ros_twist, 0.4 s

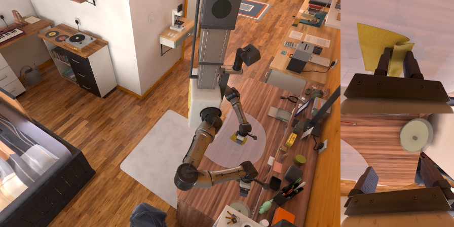R 236 -512 1076, 16 -5 -99, -29 -96 0, 94. L 364 8 765, 0 0 -100, -48 -88 0, 32. Base. Camera -159 -1001 2229, -4 65 -76, 100 7 1

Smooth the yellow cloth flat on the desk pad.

right_twist: {linear: {x: 0.000, y: 0.000, z: 0.000}, angular: {x: 0.00, y: 0.00, z: 0.00}}
right_gripper: {position: 0.094}
left_twist: {linear: {x: 0.003, y: 0.000, z: -0.004}, angular: {x: -0.01, y: 0.00, z: 0.00}}
left_gripper: {position: 0.063}
cmd_vel: {linear: {x: 0.000, y: 0.000}, angular: {z: 0.000}}
